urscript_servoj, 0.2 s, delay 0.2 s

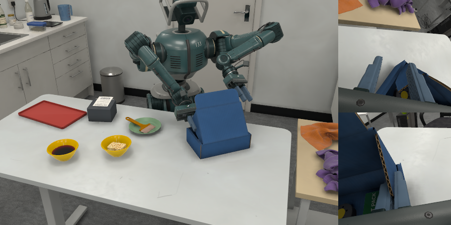R joints 120 14 -147 115 -165 65 142, 572 -103 106, 94 6 -34, 6 -100 -2, 3. L joints 119 31 -116 122 -128 85 133, 516 149 182, 78 24 -58, 48 -83 30, 40. Torso joints 322. Base. Camera 1720 -516 811, -86 22 -46, 26 97 -2
servoj([2.0934, 0.2358, -2.5625, 2.0124, -2.8747, 1.1396, 2.4846]) # right
rq_move(249) # right
servoj([2.0746, 0.5491, -2.0265, 2.1243, -2.2272, 1.4859, 2.3216]) # left
rq_move(161) # left
set_torso([0.322])
set_base([0.000, 0.000, 0.0000])

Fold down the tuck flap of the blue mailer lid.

servoj([2.0945, 0.2399, -2.5625, 2.0083, -2.8633, 1.1178, 2.4821]) # right
rq_move(255) # right
servoj([2.1003, 0.5633, -1.9188, 1.9182, -1.9476, 1.4684, 2.2992]) # left
rq_move(115) # left
set_base([0.000, 0.000, 0.0001])
